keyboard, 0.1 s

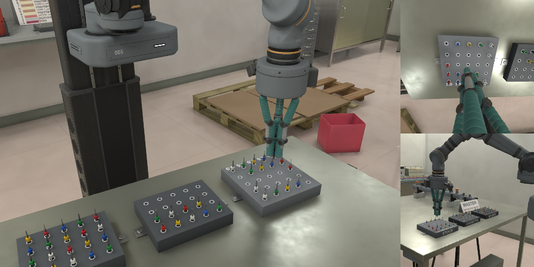R 158 388 668, 0 100 0, -29 0 -96, 6. Camera 484, -1 46 89, 100 1 0

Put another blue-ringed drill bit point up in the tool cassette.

> a17 r1 s11 x6
